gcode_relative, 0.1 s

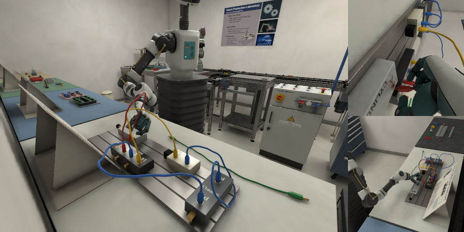R 436 -511 66, 27 -75 -61, 94 34 -1, 17, tips 17 25 106, 17 70 107, 7 44 74, -10 40 66, -22 39 59. Base. Camera 1033 -638 385, -81 44 -38, 47 88 0

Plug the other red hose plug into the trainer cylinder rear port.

G91 G1 X2.6 Y-1.7 Z-0.1 A-0.6 B-0.2 C0.0 S16.9
